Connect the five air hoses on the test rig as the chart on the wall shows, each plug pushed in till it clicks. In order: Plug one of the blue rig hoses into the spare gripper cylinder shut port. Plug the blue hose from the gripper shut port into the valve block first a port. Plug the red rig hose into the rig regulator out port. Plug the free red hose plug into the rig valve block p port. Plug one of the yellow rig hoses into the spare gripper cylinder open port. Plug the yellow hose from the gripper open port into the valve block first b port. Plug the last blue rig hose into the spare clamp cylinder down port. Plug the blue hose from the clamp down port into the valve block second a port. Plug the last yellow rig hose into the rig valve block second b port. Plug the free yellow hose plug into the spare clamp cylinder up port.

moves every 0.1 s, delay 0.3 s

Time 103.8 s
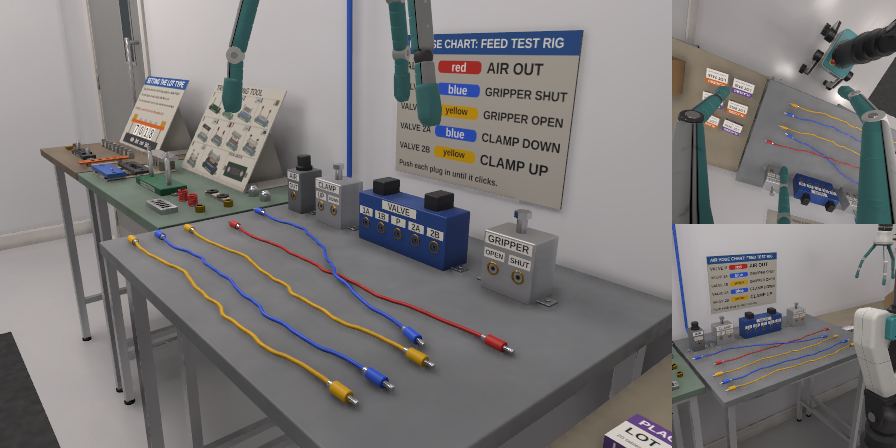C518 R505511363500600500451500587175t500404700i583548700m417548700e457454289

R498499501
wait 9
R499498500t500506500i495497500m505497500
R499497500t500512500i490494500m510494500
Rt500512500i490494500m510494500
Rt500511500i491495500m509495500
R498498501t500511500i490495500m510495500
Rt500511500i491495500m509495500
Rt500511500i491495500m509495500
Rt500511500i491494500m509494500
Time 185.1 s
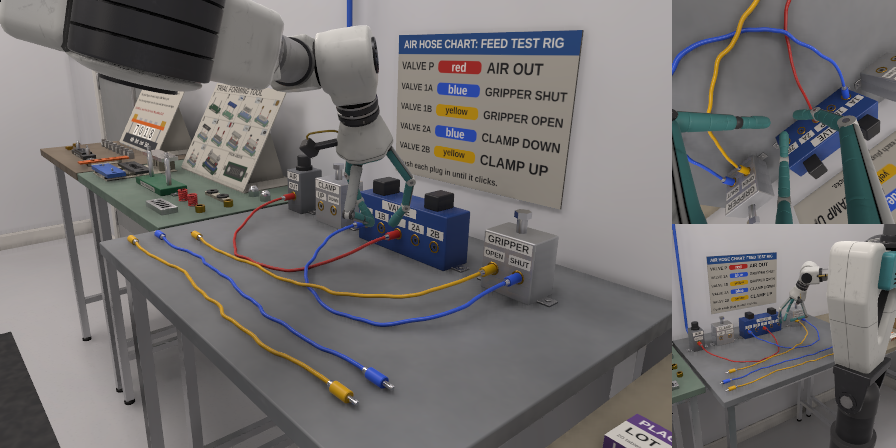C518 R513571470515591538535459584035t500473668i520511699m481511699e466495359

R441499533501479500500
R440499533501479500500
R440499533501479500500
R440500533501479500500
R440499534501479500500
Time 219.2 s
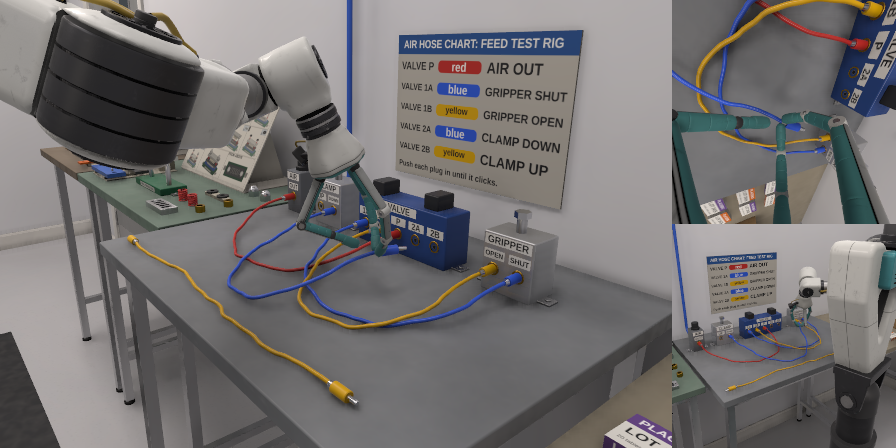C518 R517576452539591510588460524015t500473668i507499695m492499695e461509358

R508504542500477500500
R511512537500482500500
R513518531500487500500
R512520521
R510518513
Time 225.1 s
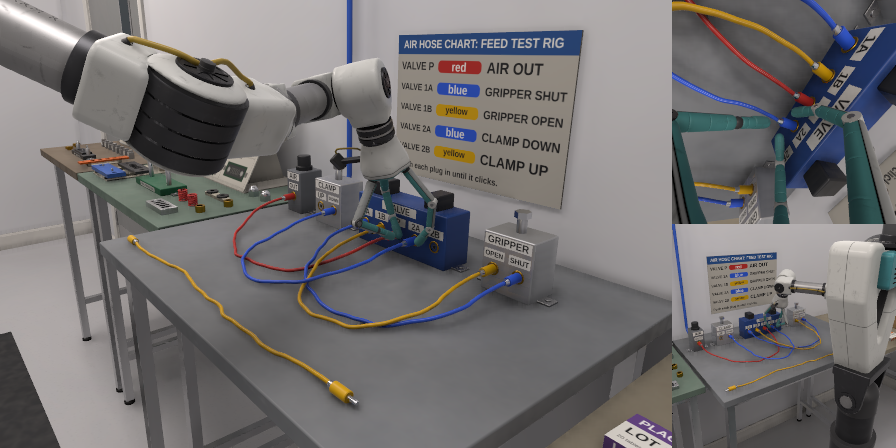C518 R532584483528594522574465558040t500473668i524509697m475509697e463517388

hold
hold
R497491499m501500500
R495481497
R491469490500503500500
R488463482500507499500
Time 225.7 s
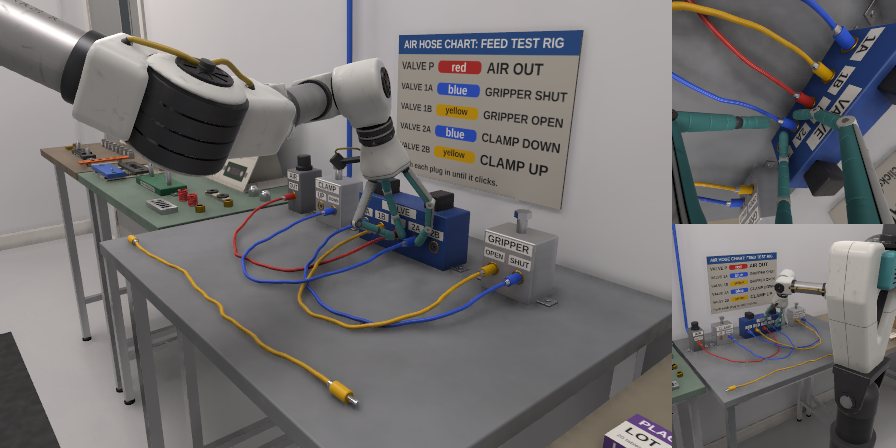C518 R532584483528594522574465558035t500473668i519511700m480511700e463516388

R483469471500513499500
R481479461500519499500
R480490455499522499500
R481495453499524499500
R481498453499524499500
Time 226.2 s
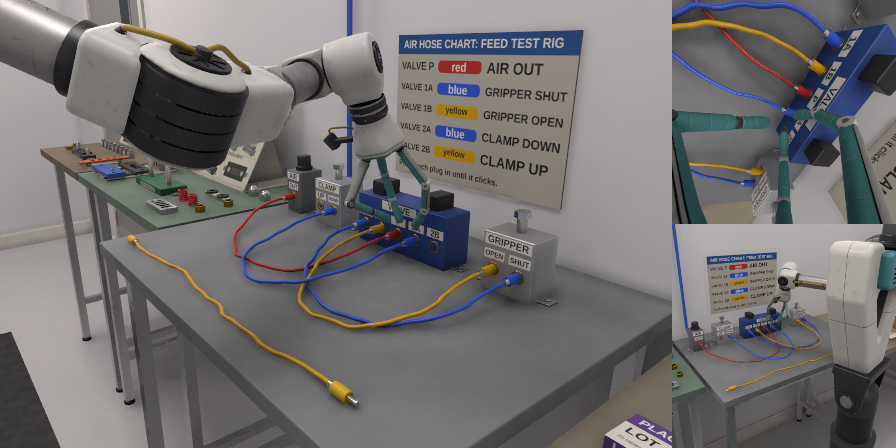C518 R528573476531593520578464550035t500473668i519511700m481511699e464513378

R481499454500524499500e495490465
R480499454500524499500e495488466
R481499453499524499500e495486468
R481499454499525499500
R481499454499525499500
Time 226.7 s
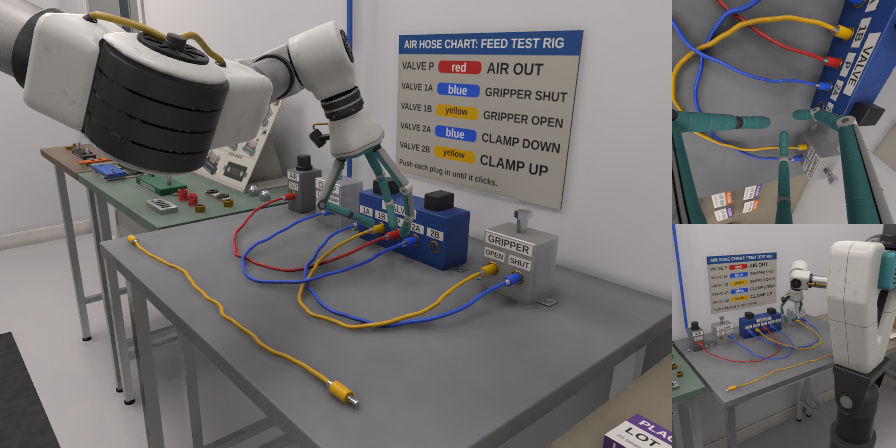C518 R522572456537593508590462522035t500473668i519511700m481511699e462510363

R481500454500524498500
R482499453500524498500
R482499453499524499500
R482499453499525499500
R482500454499525499500
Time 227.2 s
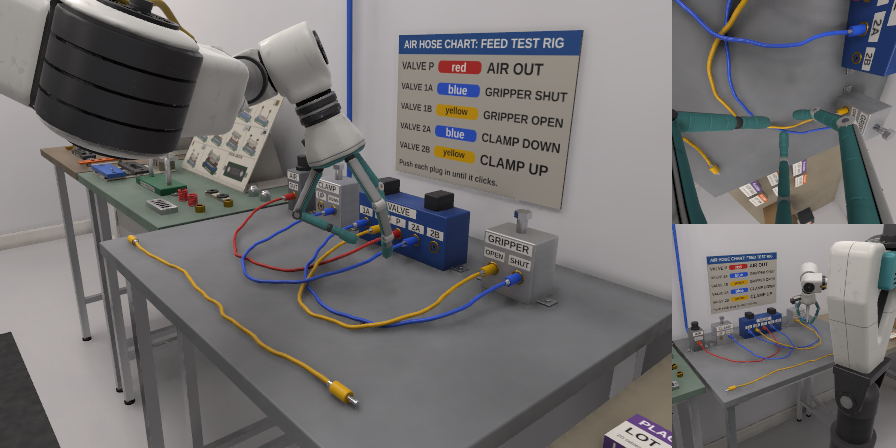C518 R515572435539592494591461489035t500473668i519511700m481511699e460503350

R482499454499524499500
R482499453500524499500
R482499453500524499500
R482499453500524499500
R483500454499525499500
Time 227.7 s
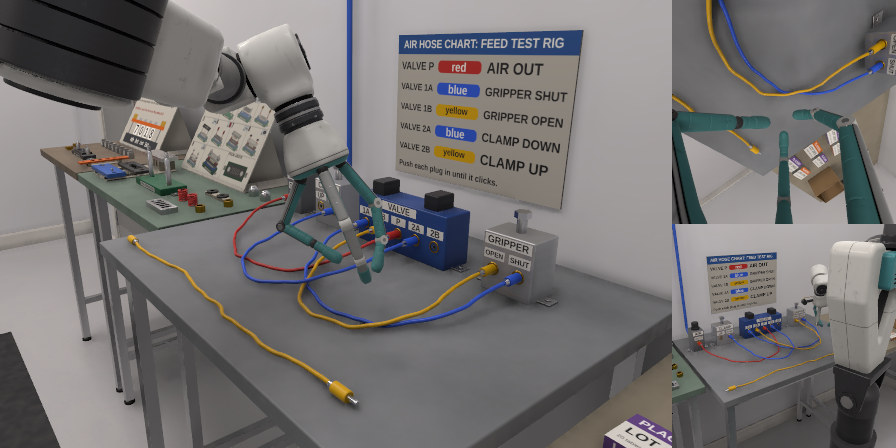C518 R508572415536591480581459459035t500473668i519511700m481511699e458491341

R483502454499524499500
R484506457499523499500
R488511468500517499500
R492515481500510499500
R496513491
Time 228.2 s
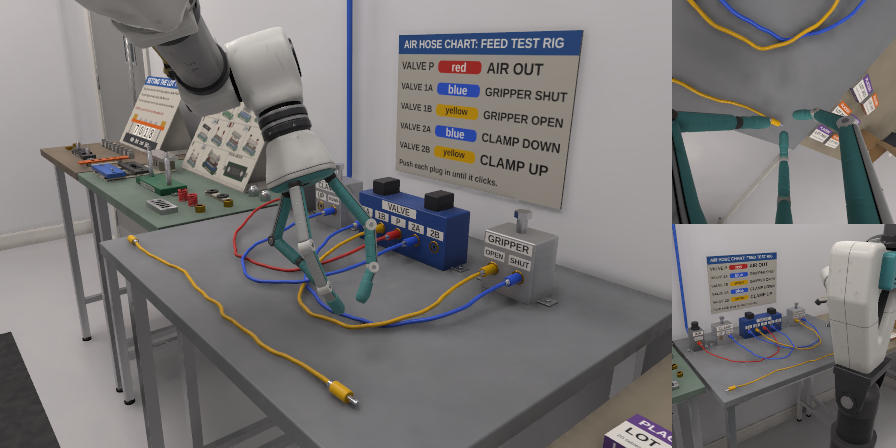C518 R502573394529590468562457434035t500473668i519511700m481511699e457470336

hold
hold
R498499500500500500500
hold
hold
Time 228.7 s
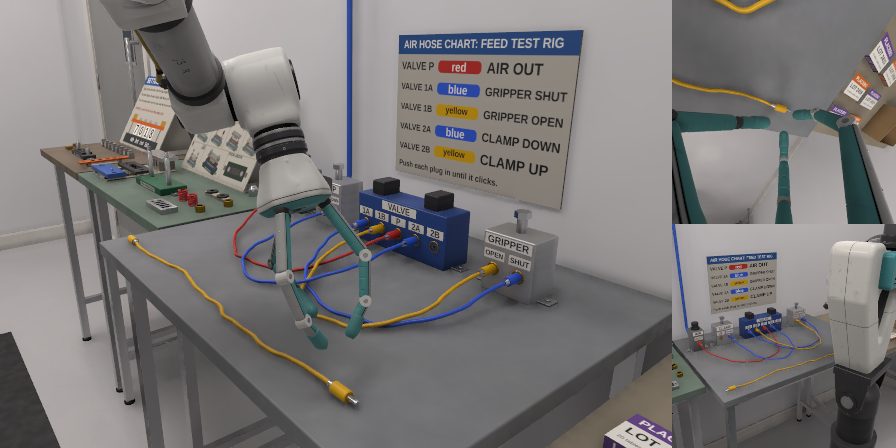C518 R499578387526590465553457427035t500473668i519511700m481511699e456468335

hold
R498505501500499500500
R498512501500498500500
R497520501500497500500
R497525501500497500500
R497526501500497500500
R497525501
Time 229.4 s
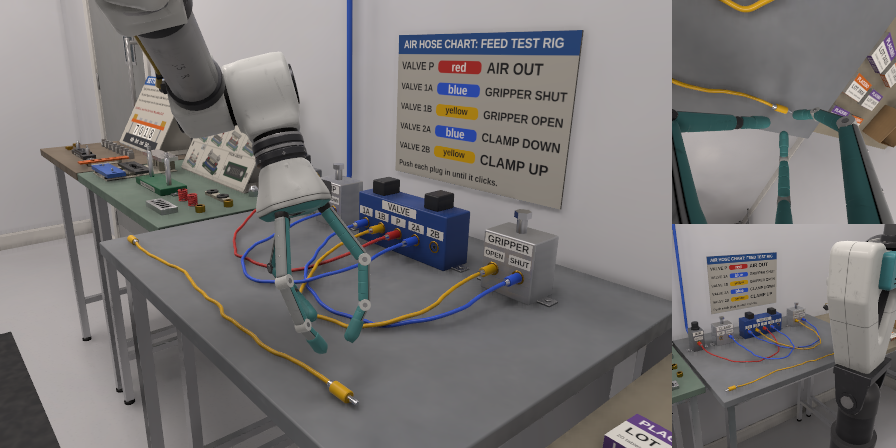C518 R499580387526590465554457428035t500473668i519511700m481511699e457471336

R497521500
R498517500
R498510500
hold
hold
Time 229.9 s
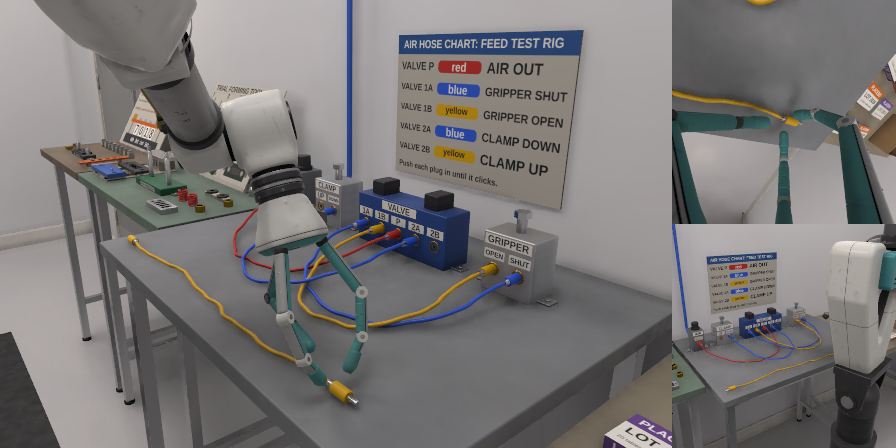C518 R498591388526590466556457429035t500473668i519511700m481511699e457480336

hold
Ri490495500m510494500
Ri479488492m521488492
Ri479488492m521488492
Ri481489491m519489491
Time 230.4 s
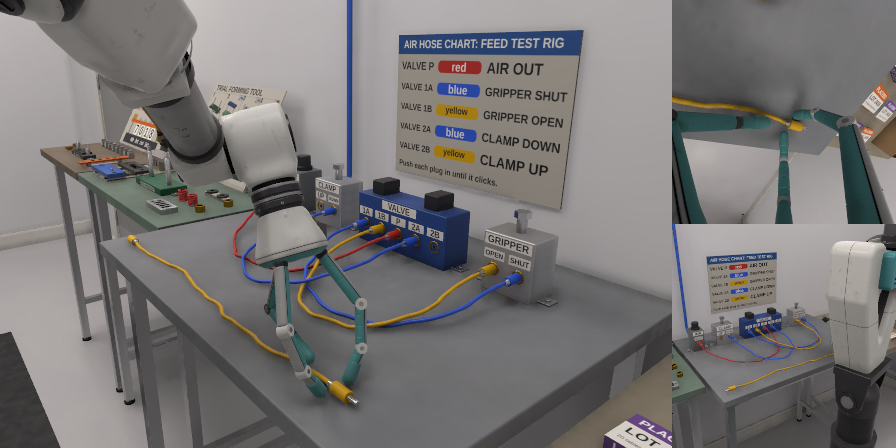C518 R498593388527590466556457429032t500473668i517510700m483510700e457481336

Ri478492490m523493490
Ri478495490m523496490
Ri478497491
Rm522498491
hold
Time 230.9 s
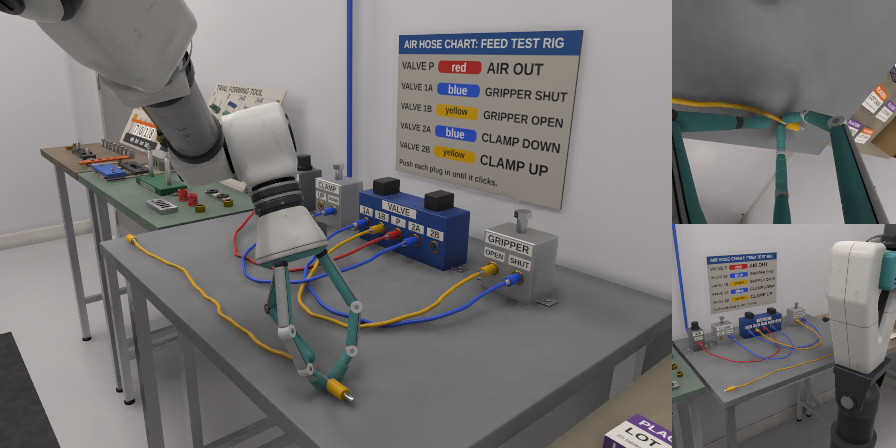C518 R498593388527590466556457429016t500473668i508499696m492498695e457481336

hold
R499491500500499500500
R499481501500498500500
R500468503500495499500
R501460508500492499500
R505461518500486500500
R508469528500481501500
R511481535500477501500
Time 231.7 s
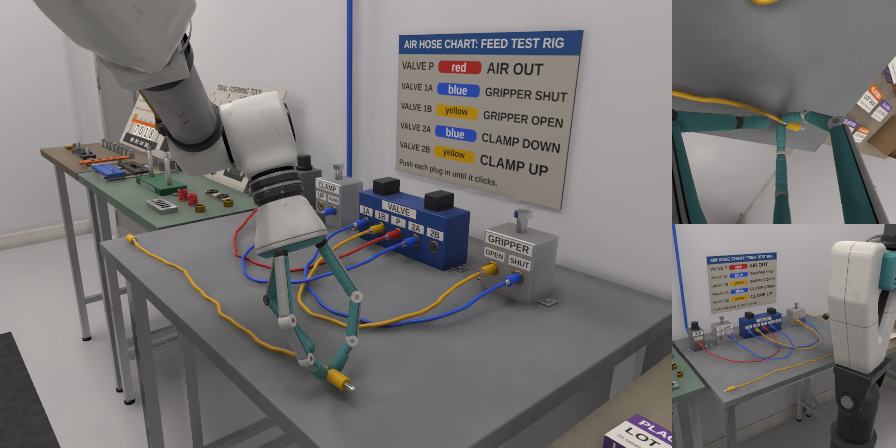C518 R499587388528590467558457431016t500473668i508499696m492499695e457473336

R513490539500476500500
R514495540500475500500
R515497541500475500500
R515497541500475500500
R514497541500475500500
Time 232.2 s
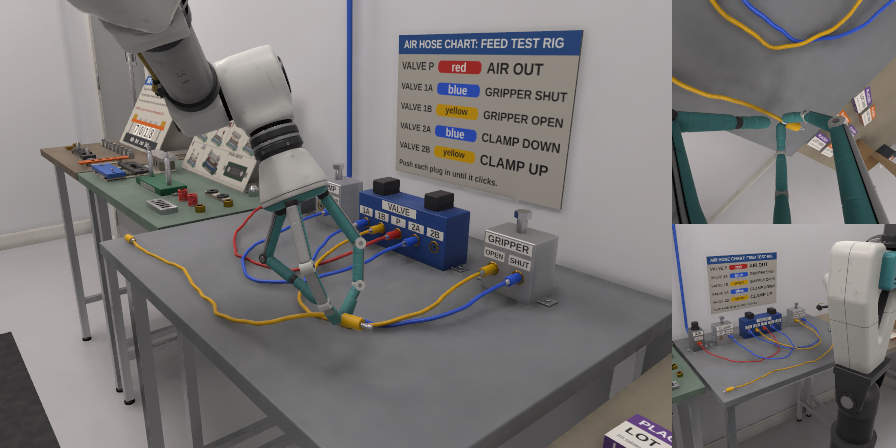C518 R503577401536590476576457451016t500473668i508499696m493499695e457478336

R514497541500475500500
R515497541501475500500
R515497541501475500500
R515497540501475499500e503518513
R515497540500475499500e504517515
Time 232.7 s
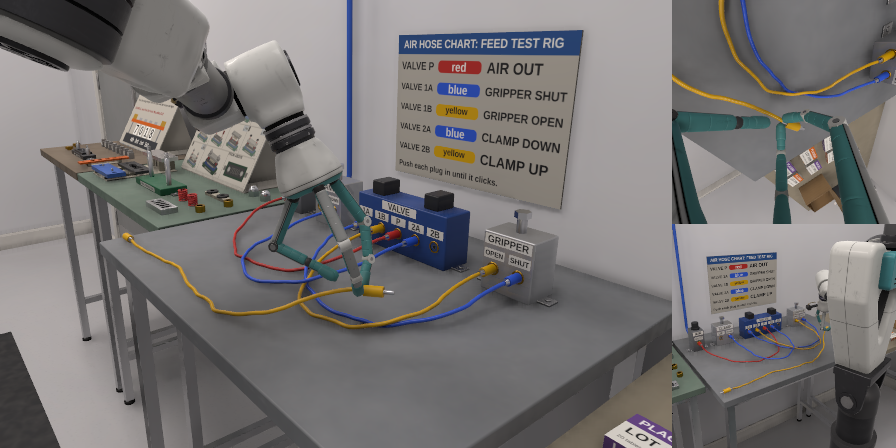C518 R510577419541591490589458481016t500473668i508499696m493499695e457493340

R515497540500475500500
R515496541500475500500
R515497541501475500500
R516496541501475500500
R516497540501475500500
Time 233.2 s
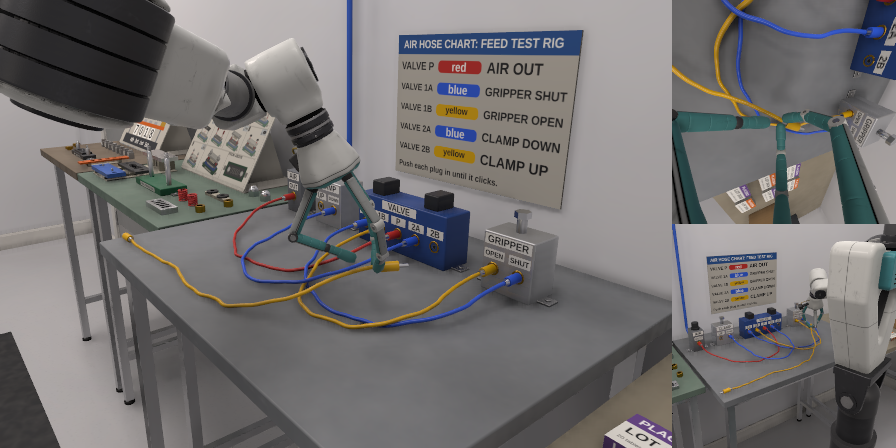C518 R517576437541591505590458513016t500473668i508499696m493499695e459501348

R517499541500475500500
R519503541500476500500
R520510537500481500500
R519518531500486499500
R516521522501492499500
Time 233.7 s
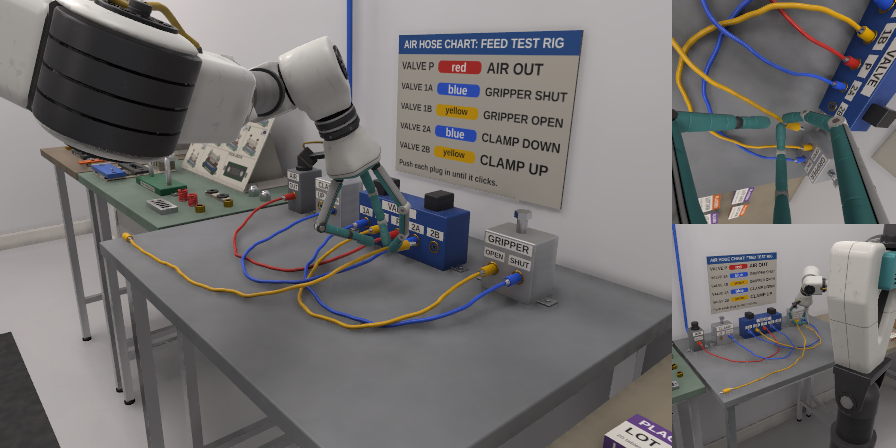C518 R524576456536591520580459544016t500473668i508499696m493499695e461509358

R512520514
R507512508
R502506503
hold
hold
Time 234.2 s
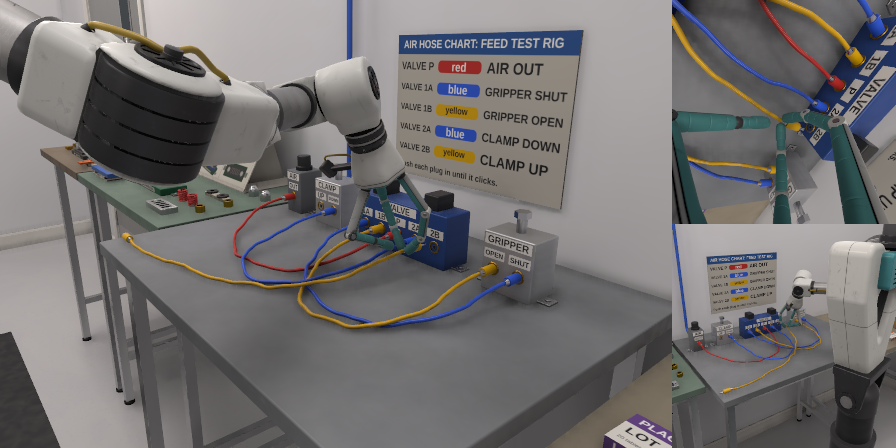C518 R531583467533591526572458556016t500473668i508499696m492499695e461515368

hold
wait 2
R504498504499498500500
R510498507499498501500
R514498511499498501500
R515498512
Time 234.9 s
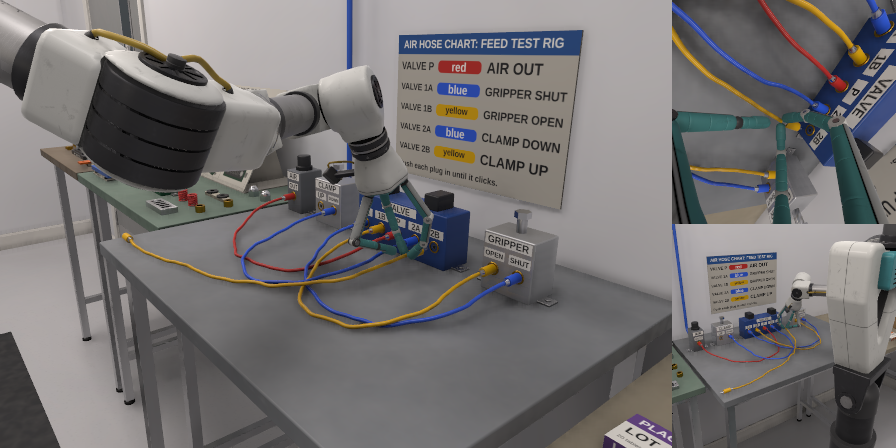C518 R531584468533591526572458556016t500473668i508499696m492499695e461515369

R515497513
R516496513
R518495515
R520495516
R522494518
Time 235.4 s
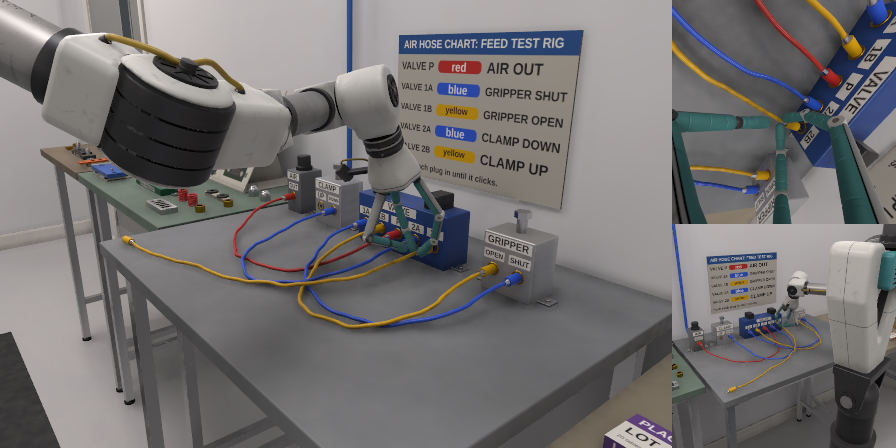C518 R537585472531592526571460558017t500473668i508495695m493495694e462517378

R522495518
R517496515
R513495511
R506496505
R499497500
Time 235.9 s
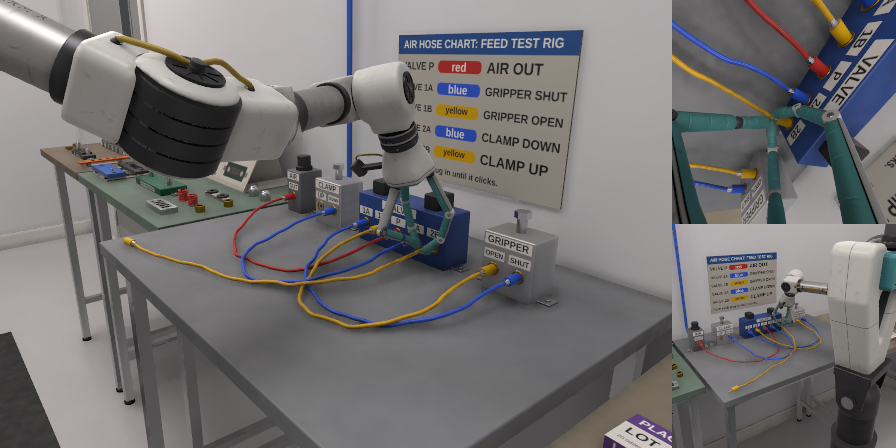C518 R542584476530592524571461558036t500473668i509478689m493478689e463517388

R494498496
R491499493
R493498495
hold
hold
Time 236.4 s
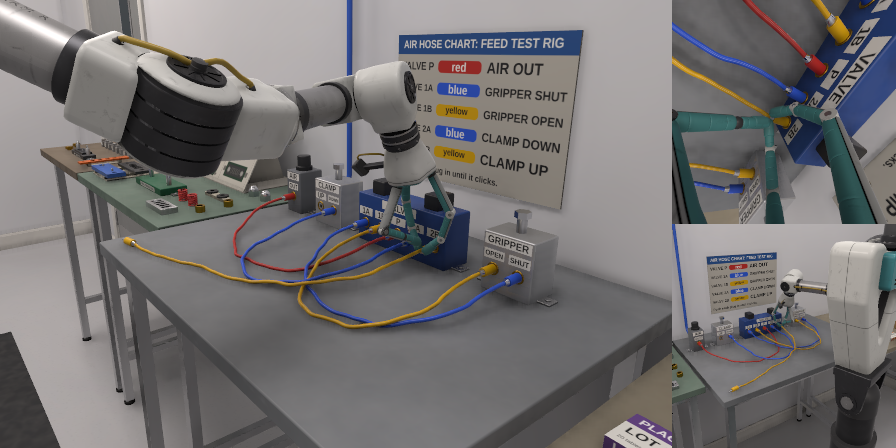C518 R541584476531592525571460558031t500473668i508482691m493482691e463517384

hold
hold
R498498500e502496498
R496498498e501496494
R496498498
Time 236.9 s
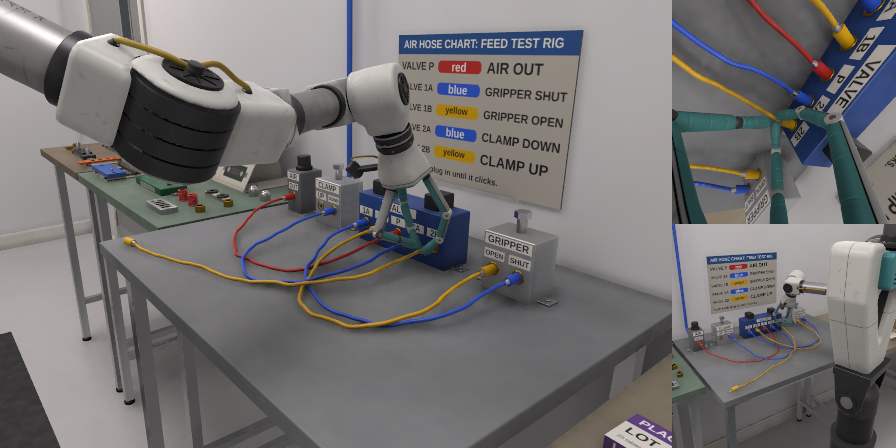C518 R540584474531592525571460558023t500473668i508489693m493489693e463517382

R497498498
Ri478502492m522503492
hold
Ri477500492
hold
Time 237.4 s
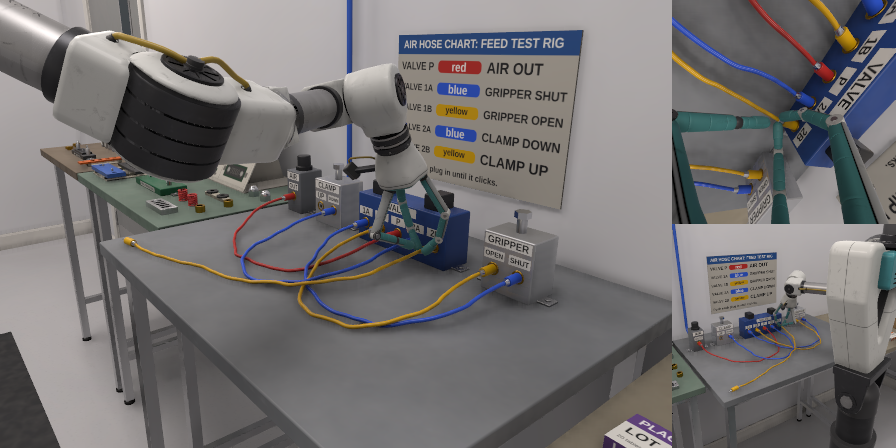C518 R539584474531591526571460558018t500473668i508494694m493494694e463516379

Ri513508501m487508501
Ri512507500m488507500
Ri512506499m488507500
Ri514509502m487509502
Ri505509504m495508504
Ri499507504m500507504
Ri494503503m505504503
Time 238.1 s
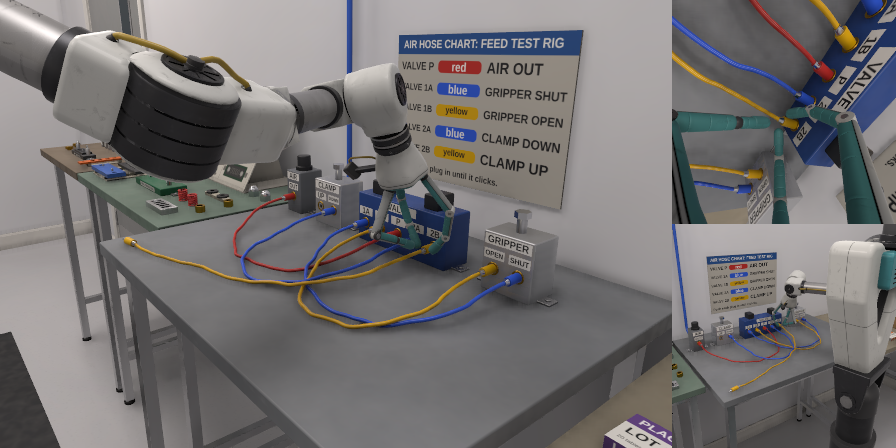C518 R539584474531591526571459558031t500473668i520501694m481501694e463516379

Ri495501501
Ri497501501
hold
Rm501500500
hold
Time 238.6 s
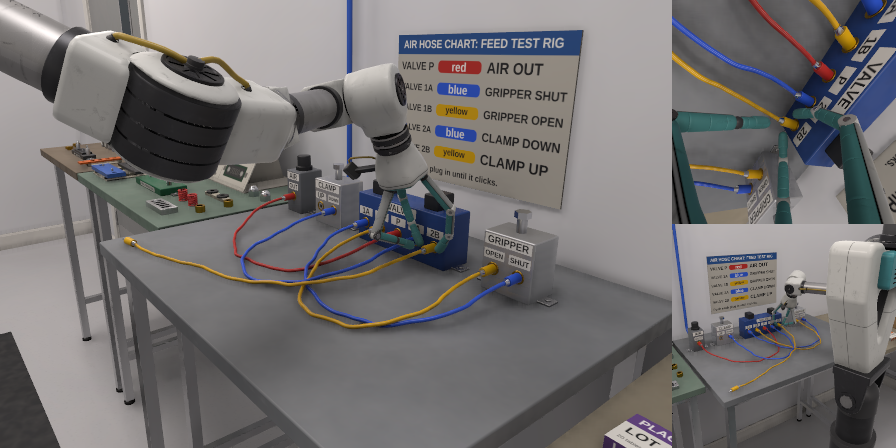C518 R539584474532591526571459558035t500473668i520510699m480511699e463516379

hold
R497490499
R495481498500499500500
R488469498500497500500
R478463499500494500500
R463468504500488500500
R449479509500483500500
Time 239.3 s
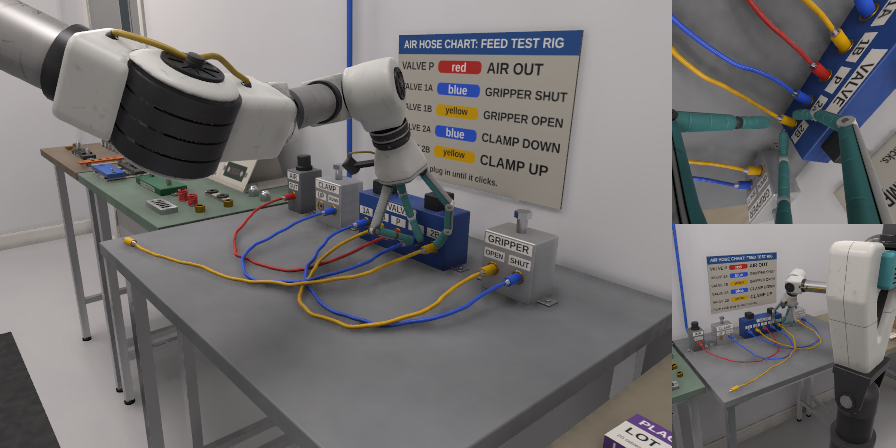C518 R538580473531591526570459558034t500473668i519511700m481511699e463514377

R440489513500479501500
R437495515500477500500
R435498516500475501500
R435499516501475500500
R434499517501475501500
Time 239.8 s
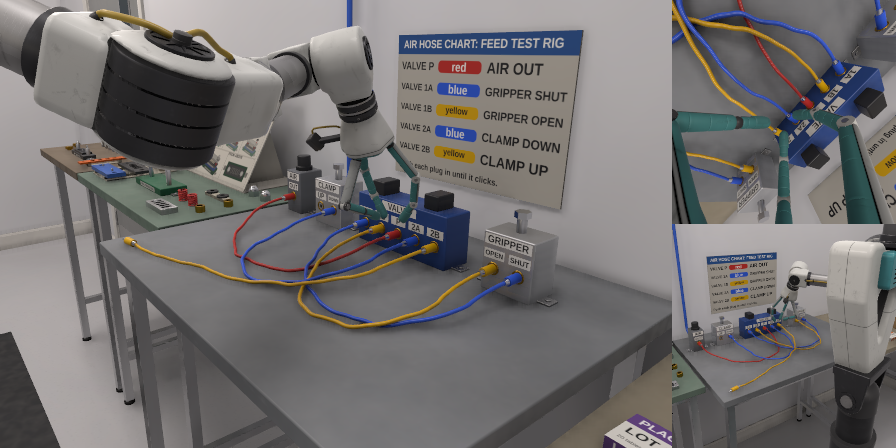C518 R518571477525591533555459573034t500473668i519511700m481511699e463511369

R434499517501476501500
R435500517500476501500
R435500517500475500500
R435500517500475500500
R435499517501475500500
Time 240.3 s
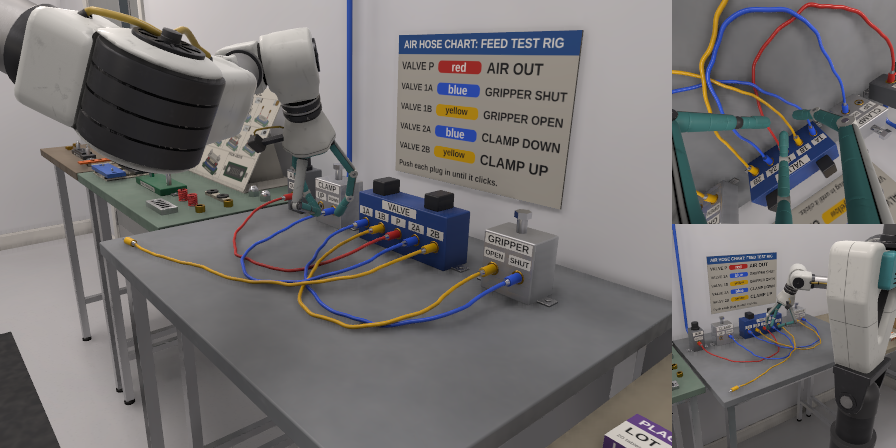C518 R490571484511591540526458587034t500473668i519511700m481511699e462511365

R435499517501476501500e501504509
R435499518501476501500
R435499518501475500500
R435500518500475500500
R435500518500475500500
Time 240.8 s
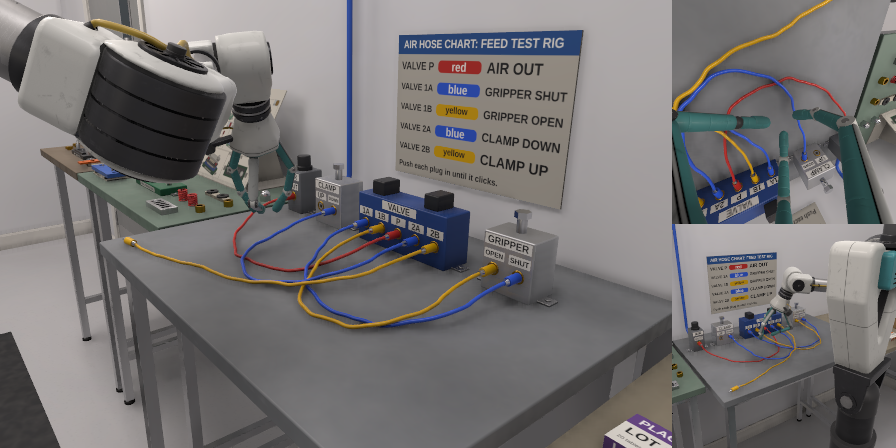C518 R463572491497591542495458590034t500473668i519511700m481511699e462514369

R435499518500476500500
R435499518501476501500
R435499518501476501500
R435500518501476500500
R435500518500476500500
